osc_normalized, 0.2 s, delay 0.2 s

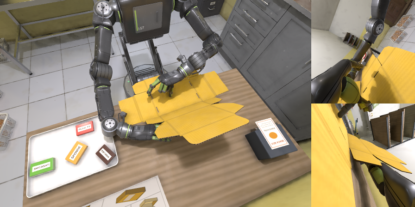R 719 -171 814, 60 42 -68, 2 84 54, 30, tips 57 103 74, 27 143 97, 4 153 102, -18 145 97, -40 122 87. L 514 -89 860, 34 -47 -82, 16 88 -44, 96, tips 12 12 122, 24 -106 124, 6 -106 125, -10 -40 66, -21 -39 60. Base. Camera 840 -239 1447, -43 17 -89, 35 94 1

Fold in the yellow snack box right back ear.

[0.000, 0.000, 0.000, 0.000, 0.000, 0.000, 0.39, 0.015, -0.005, 0.000, 0.000, 0.000, 0.000, 0.000, 0.000, 0.000, 0.000, 0.000, 0.000, 0.000, 0.000, 0.000, -0.002, 0.002, 0.001, 0.000, 0.000, 0.000, -1.00, 0.008, -0.003, -0.001, 0.000, 0.000, 0.000, 0.000, 0.000, 0.000, 0.000, 0.000, 0.000, 0.000, 0.000, 0.000, 0.000, 0.000, 0.000]
